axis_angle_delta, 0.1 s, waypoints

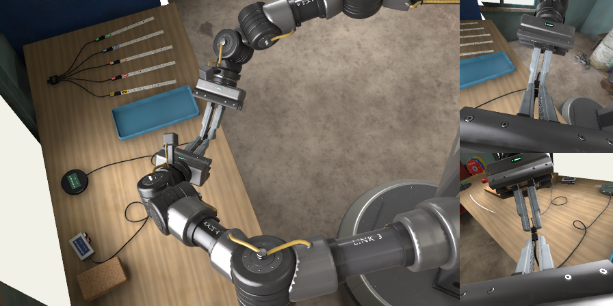R 640 208 88, -7 86 -51, 100 7 -2, 9. L 637 245 102, 7 -86 -50, -100 -8 0, 9. Camera 281 689 1145, 24 -38 -89, -89 -45 -5

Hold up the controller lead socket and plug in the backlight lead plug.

right position: -0.2 1.0 -0.1; rotation: -0.37 -0.92 -0.13 0.8; gripper: 0.0
left position: -0.1 -0.5 0.1; rotation: -0.91 -0.16 -0.38 0.6; gripper: 0.0
